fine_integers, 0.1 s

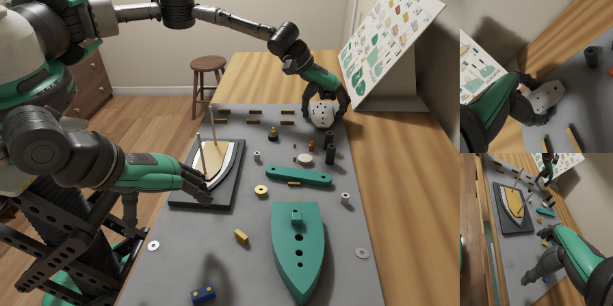R 427 -196 95, 0 0 -100, 68 74 0, 96, tips 15 -12 123, 21 106 124, 4 106 125, -13 107 122, -28 104 102. L 697 238 23, 1 4 -100, -100 1 -1, 69, tips 15 -5 124, 24 -88 125, 6 -89 125, -10 -40 66, -21 -39 59. Base. Camera 615 -492 442, -19 78 -60, 98 18 -9
42698,-19625,9487,11389,29248,31,9600,1495,-1206,12305,2110,10566,12424,396,10633,12532,-1253,10670,12162,-2813,10437,10222,69694,23756,2335,-21888,22030,311,6865,1504,-513,12429,2376,-8846,12537,602,-8911,12502,-1001,-4014,6642,-2132,-3932,5934,0,0,0

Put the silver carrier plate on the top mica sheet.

42732,-19599,9484,11389,29251,25,9600,1492,-1200,12307,2112,10562,12425,393,10631,12533,-1256,10666,12164,-2815,10434,10224,69663,23758,2696,-21858,22018,295,6826,1491,-521,12435,2387,-8877,12539,605,-8895,12500,-1040,-4024,6651,-2079,-3935,6000,10,-7,2
